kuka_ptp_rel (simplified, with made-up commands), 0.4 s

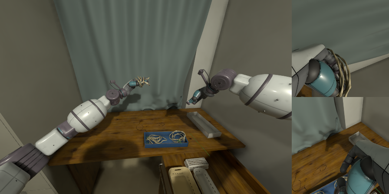R joints 105 64 -77 106 77 -70 96, 756 -280 459, 11 61 -78, 76 -56 -33, 6, tips 24 40 133, 26 77 135, 9 55 93. L joints 77 35 -51 88 127 -12 40, 864 4 592, 0 -96 27, -100 0 0, 7, tips 22 -45 152, 30 -73 154, 7 -72 154. Torso joints 521. Base. Head 0 24. Camera 177 0 769, 91 0 -41, 0 -100 0

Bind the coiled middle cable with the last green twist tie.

R: PTP_REL {A1 -0.61, A2 1.32, A3 -4.18, A4 3.37, A5 -8.63, A6 -10.74, A7 9.84}
L: PTP_REL {A1 -0.16, A2 -0.04, A3 0.08, A4 -0.03, A5 0.02, A6 -0.05, A7 -0.10}
L: GRIP(12.5)
